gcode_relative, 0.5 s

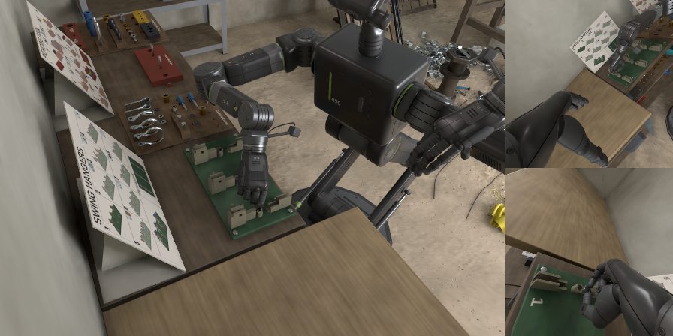R 521 50 46, 13 -1 -99, 60 79 7, 3, tips 18 33 106, 19 58 108, 7 45 66, -10 41 59, -22 41 54. L 326 367 311, 0 0 -100, -87 49 0, 96, tips 15 12 123, 21 -106 124, 4 -106 125, -13 -107 122, -28 -104 102. Base. Camera 999 546 861, -48 -52 -71, -75 67 2

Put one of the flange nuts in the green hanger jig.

T1 G91 G1 X4.9 Y10.1 Z-2.9 A0.1 B-1.6 C-9.6 S0.0
